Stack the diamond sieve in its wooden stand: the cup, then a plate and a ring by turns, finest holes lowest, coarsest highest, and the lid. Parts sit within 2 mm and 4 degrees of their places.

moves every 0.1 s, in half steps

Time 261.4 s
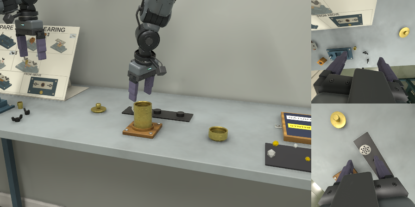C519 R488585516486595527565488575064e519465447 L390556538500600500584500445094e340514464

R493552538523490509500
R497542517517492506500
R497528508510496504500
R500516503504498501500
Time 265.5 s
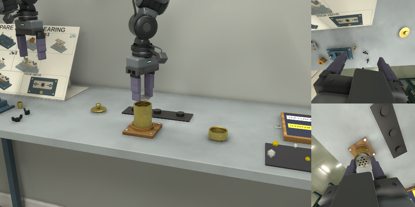C519 R492577484499600502565499576045e526457438 L390556537500600500584500445094e340514464

R500518492
R499510499497500500500
R501504499
hold
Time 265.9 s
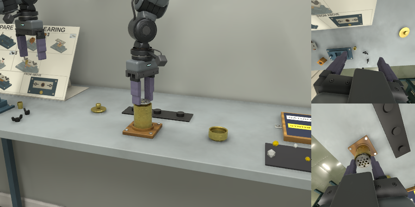C519 R492579484500600500565500576045e525458440 L390556537500600500584500445094e340514464

hold
R500504500
R500506500
R500506500
R500506500
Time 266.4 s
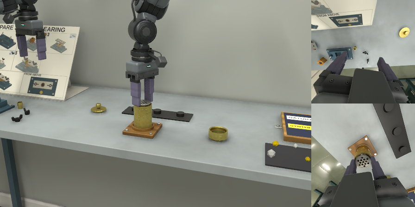C519 R492580484500600500565500576045e525459440 L390556537500600500584500445094e340514464

hold
hold
hold
R500500500500500500509
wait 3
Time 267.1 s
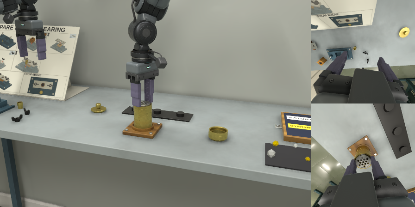C519 R492580484500600500565500576050e525459440 L390556537500600500584500445094e340514464

hold
hold
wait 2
R500494500500500500518
R504486499
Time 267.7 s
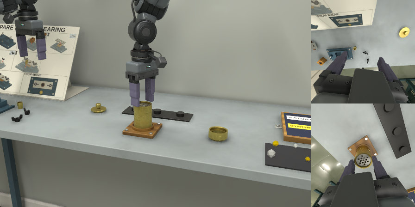C519 R492580484500600500565500576054e525459440 L390556537500600500584500445094e340514464

R526476495
R554470489
R581480482
R596494478e517474461
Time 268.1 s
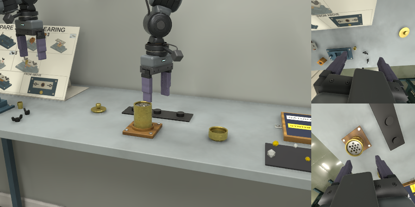C519 R505575481500600500565500576072e528454434 L390556537500600500584500445094e340514464

R602504476e513480465
R602510476e509488472
R601518474
R601522477
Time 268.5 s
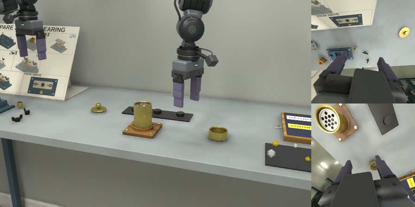C519 R528578475500600500565500576072e530451427 L390556537500600500584500445094e340514464

R598530477
R592536480
R575544482e487538510
R558548488
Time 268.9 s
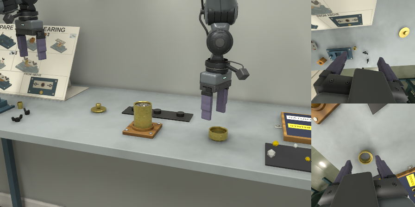C519 R545585471499600500565500576072e529457428 L390556537500600500584500445094e340514464

R531542492
R511530497
R503518500
R501508499
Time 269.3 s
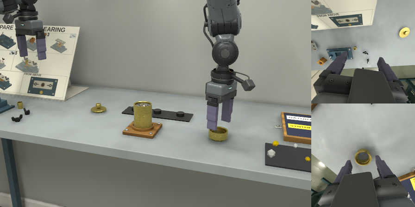C519 R549592470500600500565500576072e526463431 L390556537500600500584500445094e340514464

hold
hold
R500506500
R500514500
R500522500
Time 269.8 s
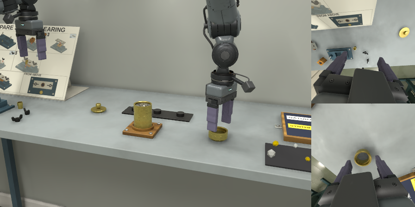C519 R549594470500600500565500576072e525464431 L390556537500600500584500445094e340514464

R500524500
R500524500
R500522500
R500514500
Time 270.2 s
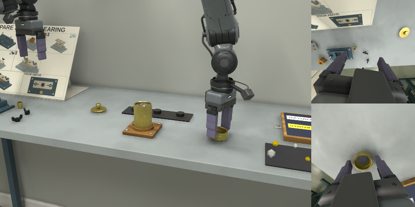C519 R549599470500600500565500576072e522469434 L390556537500600500584500445094e340514464

R500506500
R500502500
hold
R500500500
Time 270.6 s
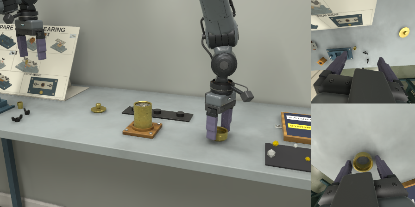C519 R549600470500600500565500576072e522469434 L390556537500600500584500445094e340514464

hold
R500500500500500500479
R500500500
hold
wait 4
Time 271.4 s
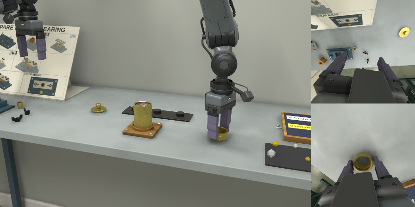C519 R549600470500600500565500576056e522470434 L390556537500600500584500445094e340514464

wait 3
R500498500500500500495
R500494500
R499482501
R490452504
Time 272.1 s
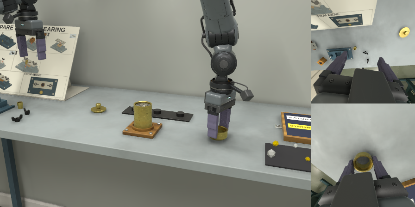C519 R549598470500600500565500576056e523468433 L390556537500600500584500445094e340514464

R476426507
R455416511
R429422516e526444472
R411436520
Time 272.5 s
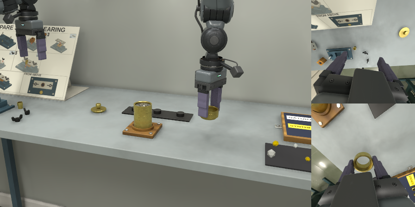C519 R539582473500600500565500576056e530455425 L390556537500600500584500445094e340514464

R404450522
R399462523
R395470524
R394478526e494504531
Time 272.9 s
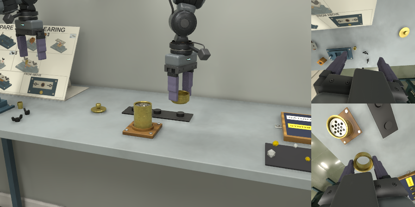C519 R520573477500600500565500576056e531452425 L390556537500600500584500445094e340514464

R392488524e490510544
R402500523e485516548
R416512518
R445520512
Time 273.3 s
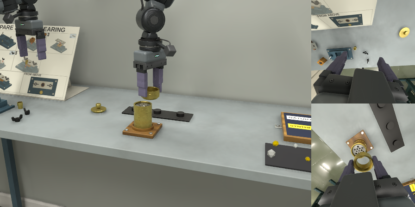C519 R498572482500600500565500576056e528455435 L390555538500600500584500445094e340514464

R473522507
R493514504
R499506501
hold
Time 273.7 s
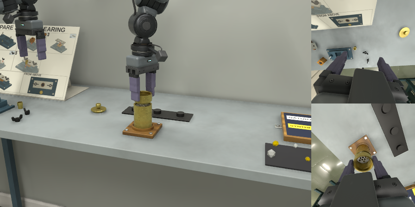C519 R492576484500600500565500576056e526458437 L390556537500600500584500445094e340514464

R501500499
hold
hold
R500502500
R500506500
